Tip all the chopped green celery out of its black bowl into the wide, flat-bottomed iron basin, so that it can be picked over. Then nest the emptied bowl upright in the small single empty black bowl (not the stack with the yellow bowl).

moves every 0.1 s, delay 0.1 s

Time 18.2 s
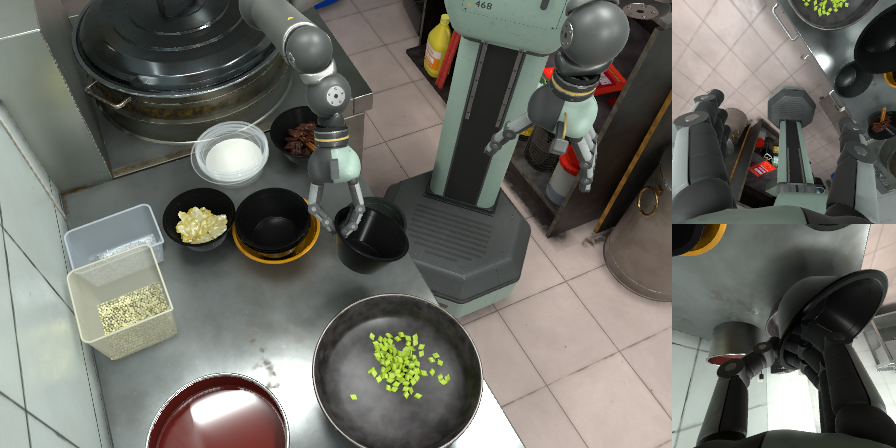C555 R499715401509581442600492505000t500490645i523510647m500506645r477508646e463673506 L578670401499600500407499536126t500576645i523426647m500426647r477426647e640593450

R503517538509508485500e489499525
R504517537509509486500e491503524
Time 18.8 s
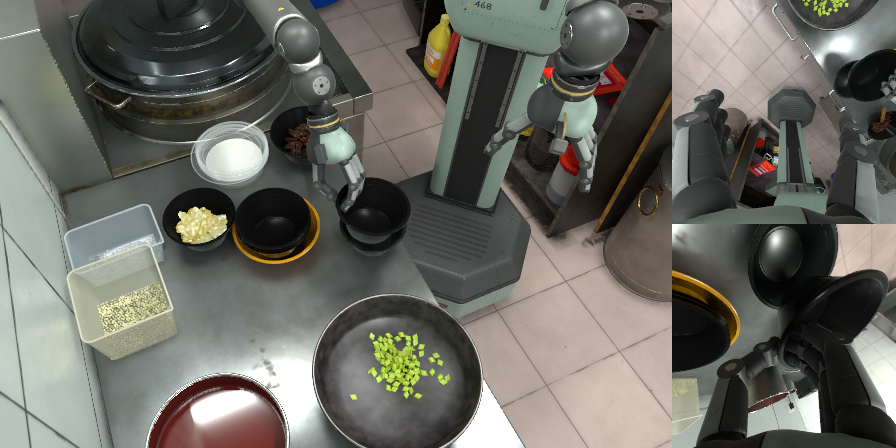C555 R502728426523585453591465480000t500490645i523510647m500506645r477508646e456674524 L578670401499600500407499536126t500576645i523426647m500426647r477426647e640593450

R506511522503507496500
R504506513
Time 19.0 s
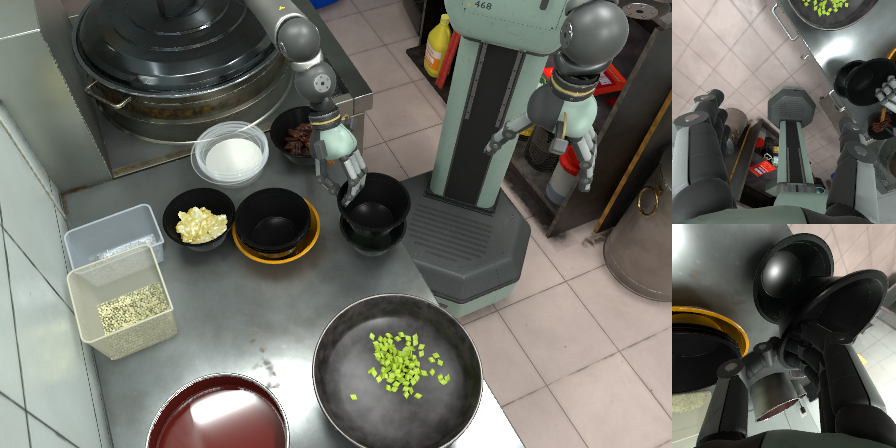C555 R503731431524586454588461473000t500490645i523510647m500506645r477508646e455675529 L578670401499600500407499536126t500576645i523426647m500426647r477426647e640593450

Rm500496499r500492497
R501499500500500500500
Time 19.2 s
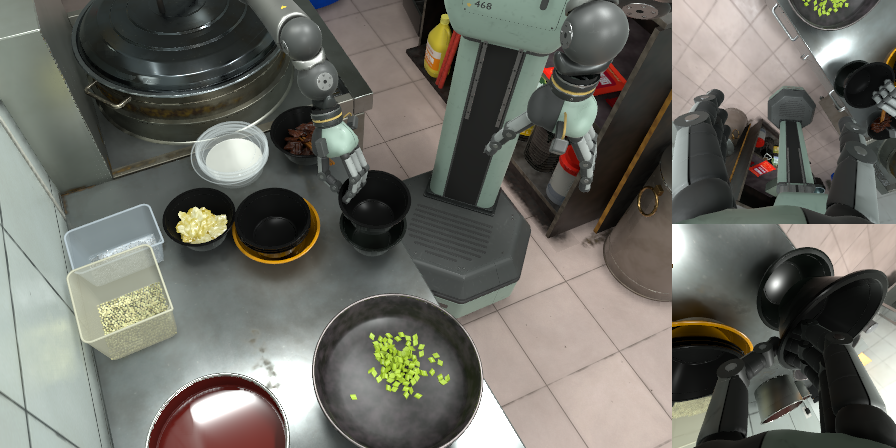C555 R503732433523586454588461471000t500490645i523510647m500506645r477508646e454676532 L578670401499600500407499536126t500576645i523426647m500426647r477426647e640593450

hold
hold
